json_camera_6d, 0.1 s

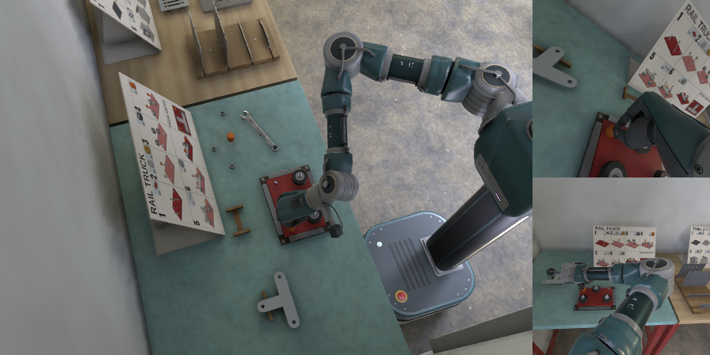R 65 124 1257, -1 42 91, -100 8 -4, 0, tips 15 40 124, 17 51 125, 6 44 69, -10 41 61, -21 40 56. Base. Camera 1245, 0 -42 -91
{"arm": {"position": [0.065, 0.124, 1.257], "rotation": [0.091, 0.902, -0.421, -0.996, 0.080, -0.045], "gripper": 0.000, "thumb": [0.015, 0.040, 0.124], "index": [0.017, 0.051, 0.125], "middle": [0.006, 0.044, 0.069], "ring": [-0.010, 0.041, 0.061], "little": [-0.021, 0.040, 0.056]}, "base": [0.000, 0.000, 0.000]}

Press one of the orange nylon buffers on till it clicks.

{"arm": {"position": [0.066, 0.127, 1.263], "rotation": [0.091, 0.903, -0.419, -0.996, 0.081, -0.042], "gripper": 0.000, "thumb": [0.016, 0.048, 0.121], "index": [0.018, 0.043, 0.122], "middle": [0.006, 0.044, 0.070], "ring": [-0.010, 0.041, 0.061], "little": [-0.021, 0.040, 0.056]}, "base": [0.000, 0.000, 0.000]}
